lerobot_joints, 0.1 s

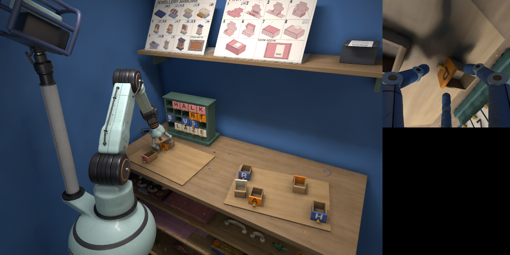R joints -27 39 100 -29 24 55, 528 237 63, 30 -2 -95, 95 -5 30, 71, tips 0 -43 146, 38 22 147, -38 22 146. Torso joints 307. Base. Camera -456 -703 871, 72 52 -47, 56 -83 -6
{"j1.pos": -27.4, "j2.pos": 39.2, "j3.pos": 99.5, "j4.pos": -29.3, "j5.pos": 23.6, "j6.pos": 55.5, "grip.pos": 50, "thumb_x.pos": 0.0, "thumb_y.pos": -43.0, "thumb_z.pos": 146.2, "index_x.pos": 37.9, "index_y.pos": 22.3, "index_z.pos": 146.7, "middle_x.pos": -37.5, "middle_y.pos": 22.0, "middle_z.pos": 146.4, "t1.pos": 307.0, "forward.pos": 0.0, "left.pos": 0.0, "turn_left.pos": 0.0}

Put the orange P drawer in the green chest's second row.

{"j1.pos": -27.3, "j2.pos": 40.9, "j3.pos": 99.4, "j4.pos": -31.2, "j5.pos": 22.1, "j6.pos": 57.5, "grip.pos": 50, "thumb_x.pos": 0.0, "thumb_y.pos": -42.4, "thumb_z.pos": 146.2, "index_x.pos": 38.0, "index_y.pos": 22.3, "index_z.pos": 146.0, "middle_x.pos": -37.7, "middle_y.pos": 21.6, "middle_z.pos": 146.4, "t1.pos": 307.1, "forward.pos": 0.0, "left.pos": -0.2, "turn_left.pos": 0.0}
